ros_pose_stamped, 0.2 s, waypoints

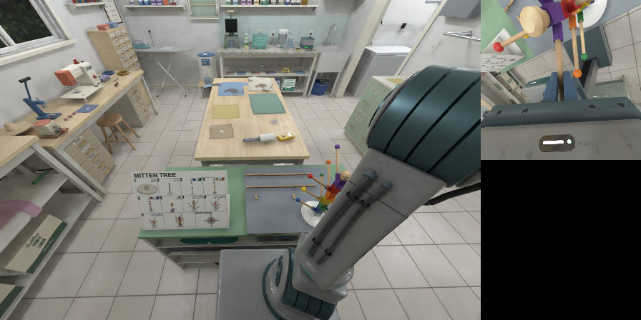R 285 -238 1149, 1 41 -91, -39 -84 -38, 9. Base. Camera 3 149 1605, 69 -1 -72, -1 -100 0
pose: {position: {x: 0.2854, y: -0.2376, z: 1.1492}, orientation: {x: -0.958, y: 0.197, z: 0.039, w: 0.206}}
gripper: {position: 0.0088}
base: {forward: 0.0000, left: 0.0000, turn_left: 0.000}

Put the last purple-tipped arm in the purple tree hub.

pose: {position: {x: 0.2904, y: -0.2386, z: 1.1461}, orientation: {x: -0.958, y: 0.194, z: 0.034, w: 0.207}}
gripper: {position: 0.0000}
base: {forward: 0.0000, left: -0.0001, turn_left: 0.000}
